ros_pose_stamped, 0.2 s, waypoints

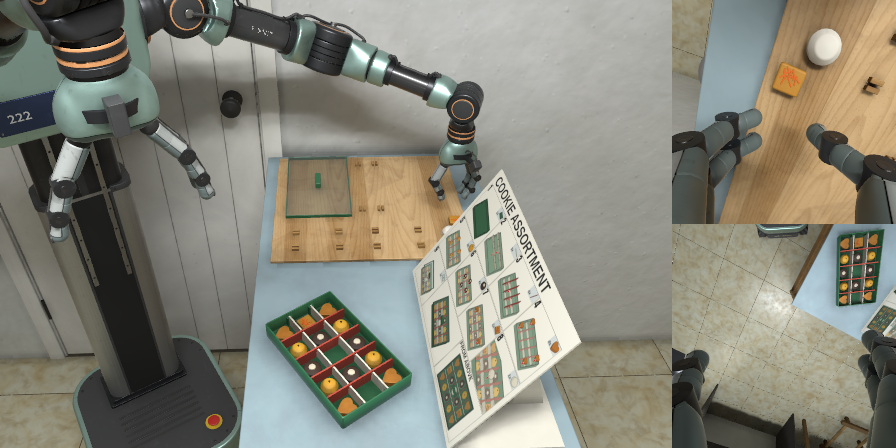R 623 -10 1379, 0 0 -100, 0 100 0, 126, tips 0 -75 146, 12 74 147, -12 74 147. L 329 742 921, 0 0 -100, -23 -97 0, 38, tips 0 28 146, 12 -27 147, -12 -27 147. Base. Camera 1145 -92 1741, -66 41 -63, 53 85 0
right_pose: {position: {x: 0.6233, y: -0.0104, z: 1.3786}, orientation: {x: 0.000, y: -1.000, z: 0.001, w: 0.001}}
right_gripper: {position: 0.1261}
right_thumb: {thumb_x: 0.0000, thumb_y: -0.0749, thumb_z: 0.1456}
right_index: {index_x: 0.0115, index_y: 0.0737, index_z: 0.1467}
right_middle: {middle_x: -0.0115, middle_y: 0.0737, middle_z: 0.1467}
left_pose: {position: {x: 0.3294, y: 0.7415, z: 0.9214}, orientation: {x: 0.993, y: -0.118, z: 0.001, w: 0.000}}
left_gripper: {position: 0.0377}
left_thumb: {thumb_x: 0.0000, thumb_y: 0.0281, thumb_z: 0.1456}
left_index: {index_x: 0.0115, index_y: -0.0266, index_z: 0.1469}
left_middle: {middle_x: -0.0115, middle_y: -0.0268, middle_z: 0.1470}
base: {forward: 0.0000, left: 0.0000, turn_left: 0.000}

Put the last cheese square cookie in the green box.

right_pose: {position: {x: 0.6242, y: -0.0095, z: 1.3789}, orientation: {x: 0.000, y: -1.000, z: 0.001, w: 0.001}}
right_index: {index_x: 0.0115, index_y: 0.0736, index_z: 0.1468}
right_middle: {middle_x: -0.0115, middle_y: 0.0736, middle_z: 0.1468}
left_pose: {position: {x: 0.3297, y: 0.7421, z: 0.9208}, orientation: {x: 0.993, y: -0.118, z: 0.001, w: 0.000}}
left_gripper: {position: 0.0378}
left_thumb: {thumb_x: 0.0000, thumb_y: 0.0281, thumb_z: 0.1451}
left_index: {index_x: 0.0115, index_y: -0.0265, index_z: 0.1470}
left_middle: {middle_x: -0.0115, middle_y: -0.0269, middle_z: 0.1472}
base: {forward: -0.0012, left: 0.0059, turn_left: -0.042}
